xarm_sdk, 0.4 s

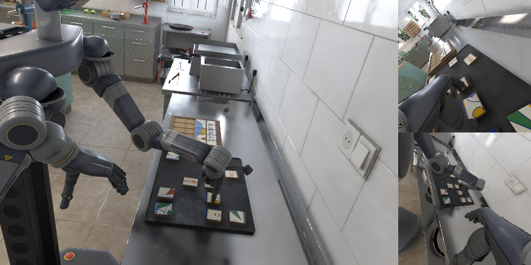R 243 -319 273, 0 0 -100, 74 67 0, 96, tips 15 -12 123, 21 106 124, 4 106 125, -13 107 122, -28 104 102. L 558 34 42, 0 1 -100, -6 -100 -1, 72, tips 15 -3 124, 24 -90 126, 7 -90 125, -10 -40 66, -21 -39 59. Base. Camera 435 -831 715, 4 89 -45, 99 2 12
right.set_servo_cartesian([243.2, -319.0, 273.4, -179.9, -0.3, 131.9])
right.set_gripper_position(850)
right.move_thumb(15.0, -12.0, 123.1)
right.move_index(21.1, 105.7, 124.2)
right.move_middle(4.0, 106.3, 125.3)
right.move_ring(-12.5, 106.7, 121.6)
right.move_little(-28.1, 104.4, 102.2)
left.set_servo_cartesian([557.8, 34.5, 42.4, -179.7, 0.1, -3.7])
left.set_gripper_position(640)
left.move_thumb(15.1, -3.1, 124.3)
left.move_index(23.7, -90.4, 125.7)
left.move_middle(6.7, -90.4, 125.4)
left.move_ring(-9.9, -39.8, 65.9)
left.move_little(-21.5, -38.7, 59.3)
base.move(0.0, 0.0, 0.0)

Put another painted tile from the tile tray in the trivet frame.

right.set_servo_cartesian([243.1, -318.9, 273.5, -179.9, -0.2, 131.9])
left.set_servo_cartesian([558.2, 31.2, 38.8, -180.2, -0.1, -2.9])
left.move_thumb(15.1, -3.2, 124.4)
left.move_index(23.7, -90.6, 125.7)
left.move_middle(6.7, -90.6, 125.5)
left.move_ring(-10.0, -40.0, 65.4)
left.move_little(-21.2, -38.6, 59.2)
base.move(0.0, 0.2, 0.0)
